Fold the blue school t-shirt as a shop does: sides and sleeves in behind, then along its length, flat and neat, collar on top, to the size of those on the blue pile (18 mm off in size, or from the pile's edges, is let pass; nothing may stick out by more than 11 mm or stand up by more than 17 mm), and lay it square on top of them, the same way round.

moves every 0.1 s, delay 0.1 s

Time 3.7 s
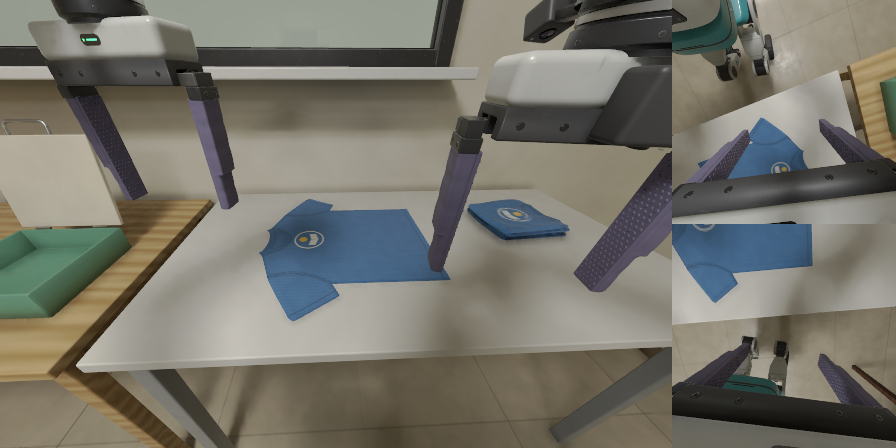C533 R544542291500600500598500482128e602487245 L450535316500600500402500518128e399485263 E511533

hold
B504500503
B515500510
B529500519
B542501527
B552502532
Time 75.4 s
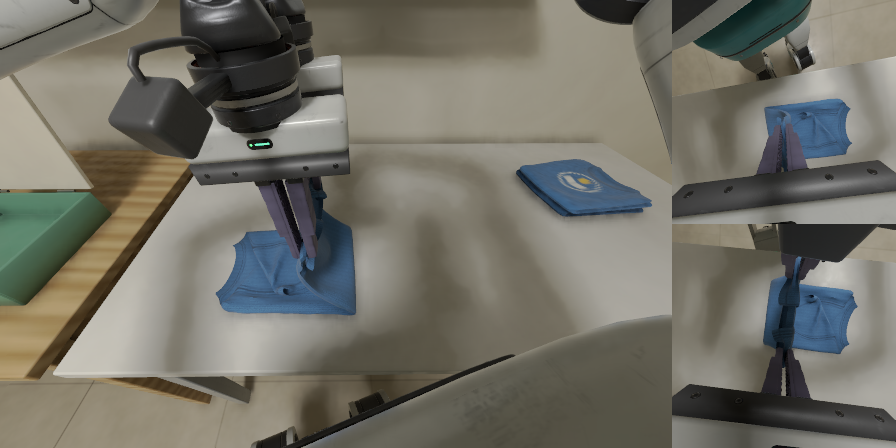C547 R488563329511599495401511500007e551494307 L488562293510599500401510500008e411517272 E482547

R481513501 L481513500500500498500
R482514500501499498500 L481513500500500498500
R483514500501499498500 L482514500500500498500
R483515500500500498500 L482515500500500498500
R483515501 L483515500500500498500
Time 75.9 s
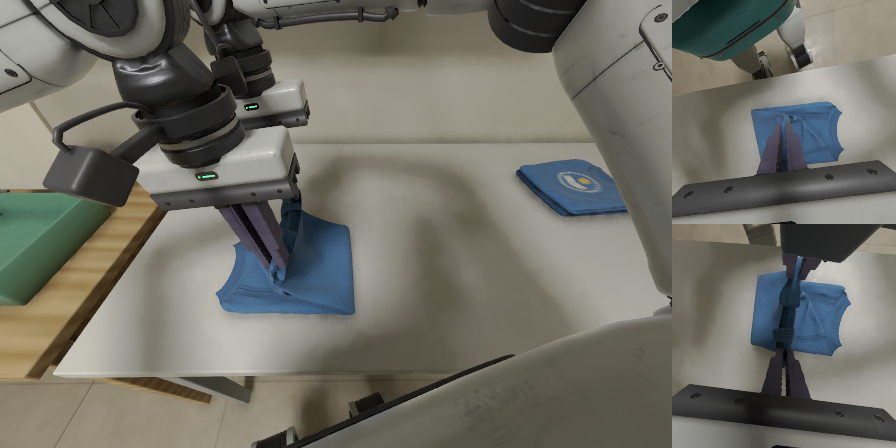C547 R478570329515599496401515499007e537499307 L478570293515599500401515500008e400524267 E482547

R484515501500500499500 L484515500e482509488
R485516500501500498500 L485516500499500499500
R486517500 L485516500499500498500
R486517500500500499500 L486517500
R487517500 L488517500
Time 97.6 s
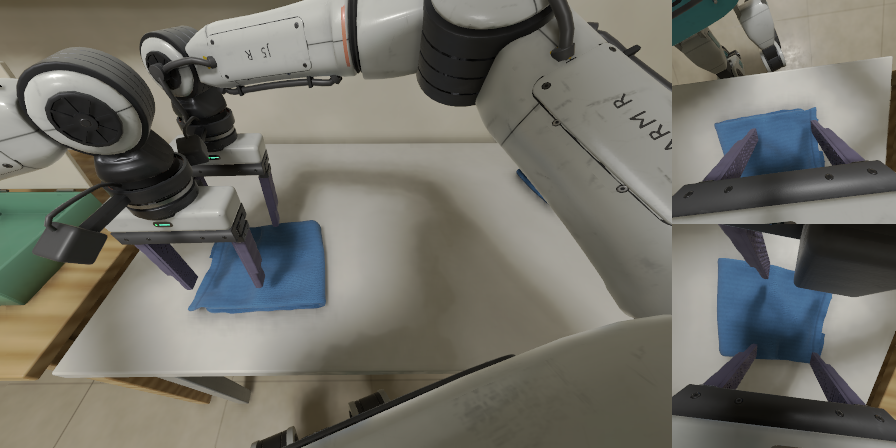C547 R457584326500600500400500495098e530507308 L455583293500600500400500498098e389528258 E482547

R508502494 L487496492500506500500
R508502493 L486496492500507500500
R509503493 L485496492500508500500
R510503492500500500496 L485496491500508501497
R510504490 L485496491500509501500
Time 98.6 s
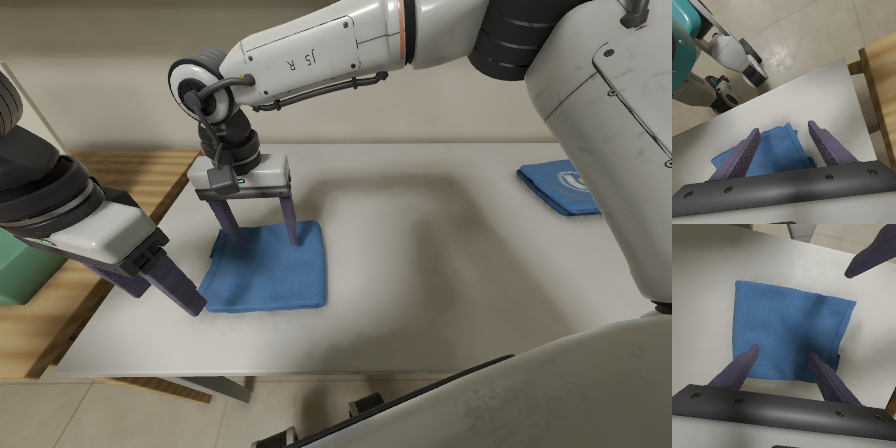C547 R468588317500600500400500493091e541503310 L439579284501600500405501531088e377529242 E482547

R506508493500500500497 L487498491500512501500
R504508495 L488498492500512500495
R503509497 L488499493499512500500
R502510498500500500497 L489499493499512500500
R501510498 L490499493500512500500
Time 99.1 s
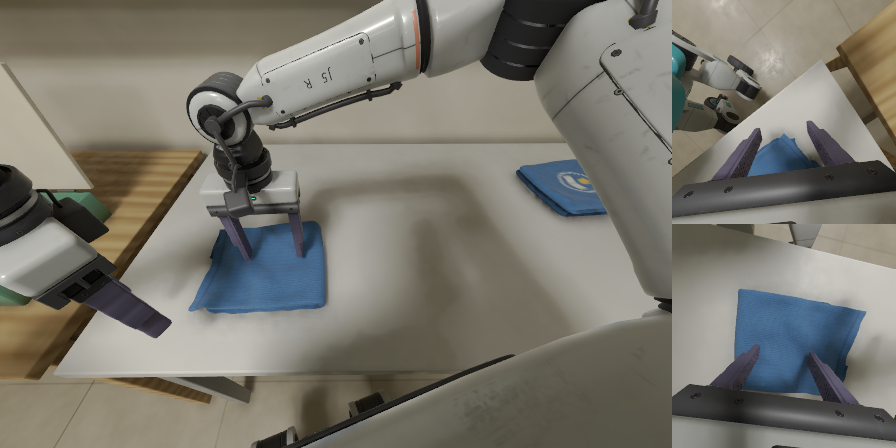C547 R471593314500600500400500493088e543504311 L432579279500600500415500552083e374530234 E482547

R501510499 L491499493500511500497
R500510499 L492500495500509500500
R500508499 L494500496500507501500
R500505500 L497500498500505501500
hold
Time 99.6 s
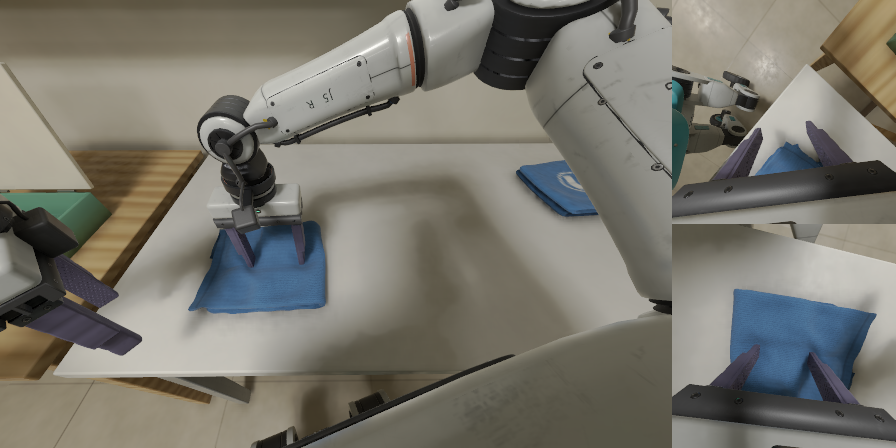C547 R471598313500600500400500493088e542505312 L428578276500600500425500566080e372531230 E482547

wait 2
L500500500
hold
R501501500500498500500 L499500499500502500500
R502501499500495500500 L499500499500505500497
R502501499500494499500 L499500499500507500500
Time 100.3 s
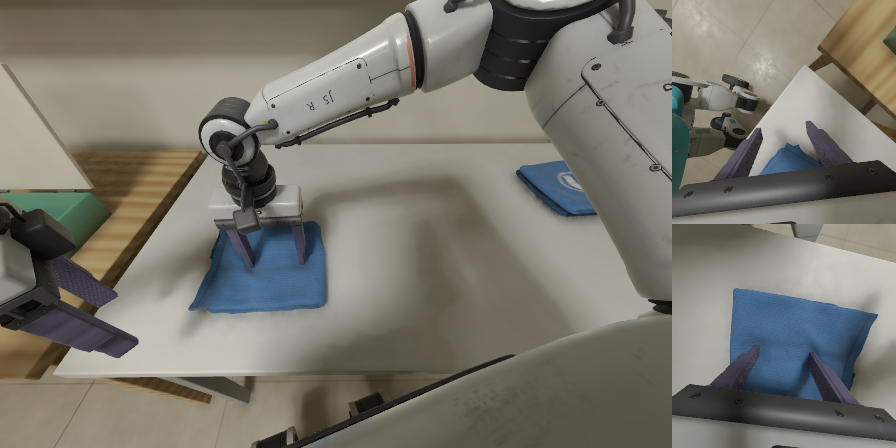C547 R471598313500600500400500491088e542506312 L428578276500600500427500568080e372531230 E482547

R503502500500493499500 L498499499500508500500
R503502499500493500500 L498499499500508500497
R503501499499492500500 L498500499500508500497
R503501499499491500500 L498500499500509500500
R503501499500491500500 L498499499500510500500
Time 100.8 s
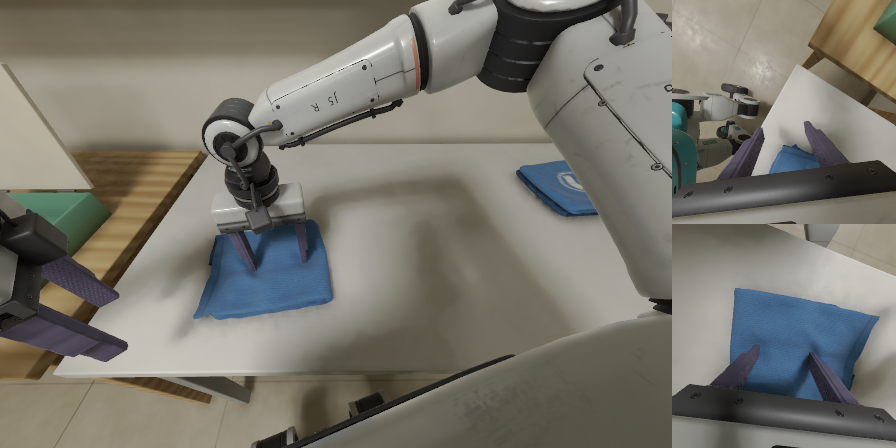C547 R472598313500600500403500477088e544506313 L427578275500600500439500579074e371532228 E482547

R504501499500491500500e502497499 L498499498500511500500
R504501499500491500500e502499500 L498500498500511500496
R504501499500491500500e503501501 L497500498500511500500
R504502499500490499500 L497499499500511500500
R503501499500490499500 L498499499500511500500
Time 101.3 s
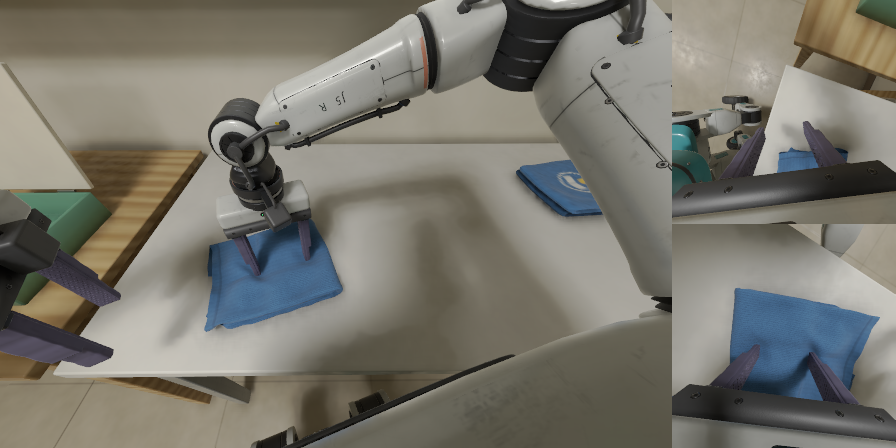C547 R474598312499600500407500463088e545506313 L425578274500600500455500589070e371532227 E482547

R503501499500490500500 L498500499500510500496
R504501500500490500500 L498500498500510500500
R504501499500490500500 L498499498500511500500
R503502499500491500500 L498499499500511500500
R503502499500491500500 L498500499500510500496
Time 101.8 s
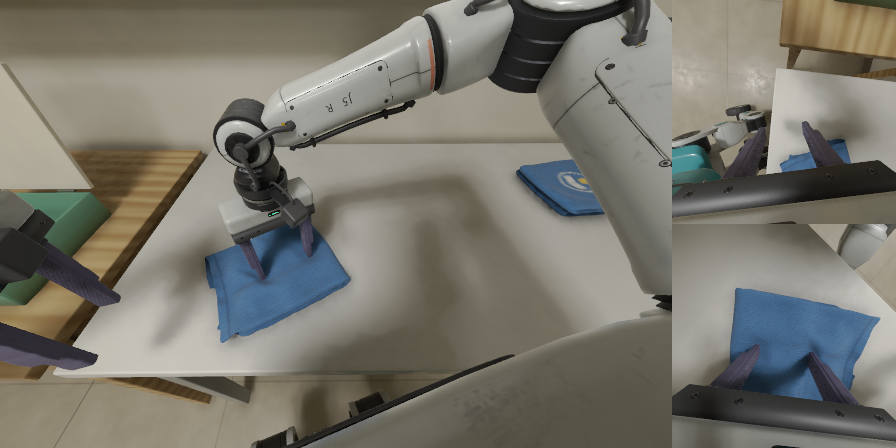C547 R476598312500600500417500445088e547507313 L424577273500600500477500597066e371533225 E482547

R504501499499491499500 L498500499500509500500
R504501499499492499500 L498500498500508500500
R503501500500493500500 L498500498500508500500
R503501500500494500500 L498499499500507500500
R502502500500494500500 L499499500500506500500
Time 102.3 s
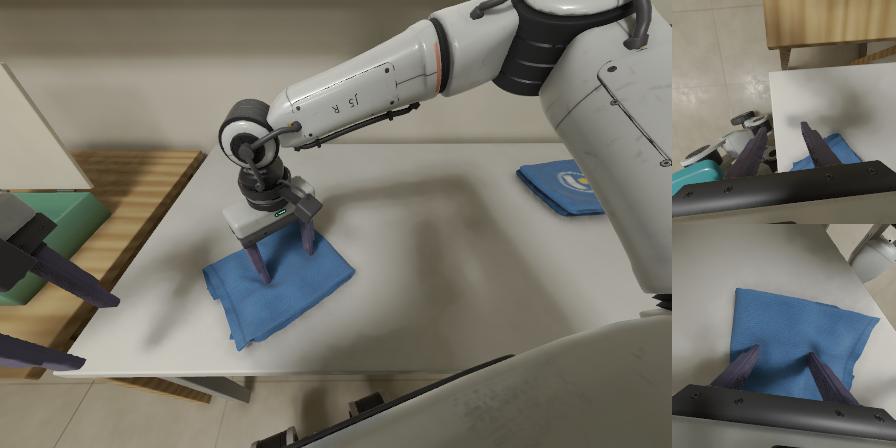C547 R477598312500600500425500434088e548507314 L423577272500600500493500600062e370533224 E482547

R502502499500495500500 L499500500499505500497
hold
L500500500500501500500
hold
hold
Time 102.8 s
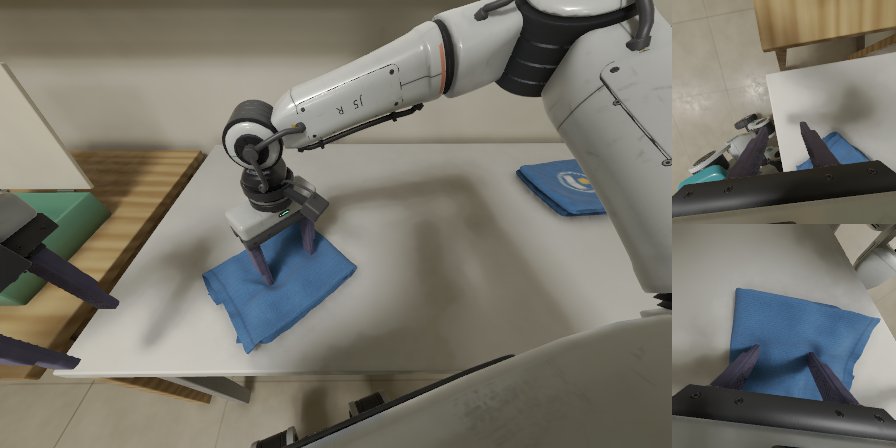C547 R478598311500600500429500430088e549508314 L423577272501600500500500600059e370533224 E482547

hold
hold
R501501500500497499500
R502501500500494500500
R502501500500492500500
R503501499500492500500
